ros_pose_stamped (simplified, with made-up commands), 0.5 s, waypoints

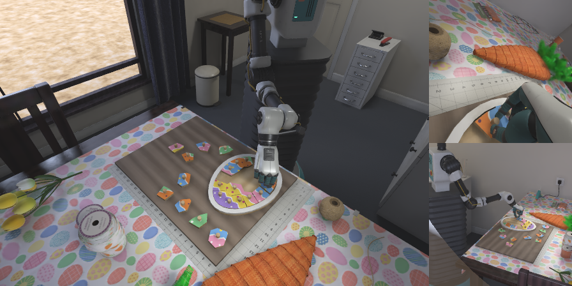R 566 -226 55, 1 0 -100, 98 -20 1, 2, tips 15 34 124, 16 58 126, 7 44 69, -10 41 62, -22 40 56. Base. Camera 1073 -476 723, -73 9 -67, 12 99 0
pose: {position: {x: 0.5660, y: -0.2262, z: 0.0549}, orientation: {x: 0.773, y: 0.634, z: 0.005, w: 0.002}}
gripper: {position: 0.0016}
thumb: {thumb_x: 0.0152, thumb_y: 0.0341, thumb_z: 0.1243}
index: {index_x: 0.0162, index_y: 0.0578, index_z: 0.1255}
middle: {middle_x: 0.0065, middle_y: 0.0436, middle_z: 0.0694}
ring: {ring_x: -0.0096, ring_y: 0.0410, ring_z: 0.0621}
little: {little_x: -0.0216, little_y: 0.0400, little_z: 0.0561}
base: {forward: 0.0000, left: 0.0000, turn_left: 0.000}

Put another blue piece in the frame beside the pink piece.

pose: {position: {x: 0.5696, y: -0.2258, z: 0.0495}, orientation: {x: 0.773, y: 0.634, z: 0.006, w: 0.002}}
gripper: {position: 0.0018}
thumb: {thumb_x: 0.0153, thumb_y: 0.0331, thumb_z: 0.1243}
index: {index_x: 0.0162, index_y: 0.0589, index_z: 0.1255}
middle: {middle_x: 0.0065, middle_y: 0.0436, middle_z: 0.0692}
ring: {ring_x: -0.0096, ring_y: 0.0412, ring_z: 0.0621}
little: {little_x: -0.0213, little_y: 0.0400, little_z: 0.0567}
base: {forward: 0.0001, left: 0.0000, turn_left: 0.000}
